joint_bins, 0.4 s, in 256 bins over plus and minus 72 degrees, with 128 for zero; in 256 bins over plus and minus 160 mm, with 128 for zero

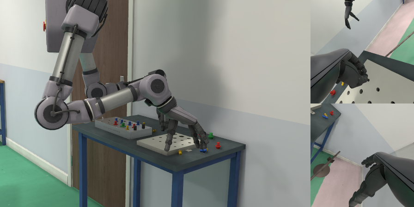R joints -25 12 134 0 -72 0, 335 -331 159, 1 -19 -98, 100 8 -1, 96, tips 15 -12 123, 26 105 124, 5 106 125, -16 106 122, -40 102 103. L joints 8 4 99 47 -103 -77, 422 166 94, 0 -9 -100, 0 100 -9, 7, tips 15 -35 124, 21 -56 125, 5 -56 125, -12 -43 55, -28 -40 51. Torso joints 614. Base. Camera -71 -1350 500, 28 94 -18, 96 -28 3

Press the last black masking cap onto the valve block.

128 129 128 128 128 129 255 128 128 128 128 128 128 128 128 128 128 128 128 128 128 128 128 127 128 128 128 128 0 128 128 128 128 128 128 128 128 128 128 128 128 128 128 128 128 119 205 149
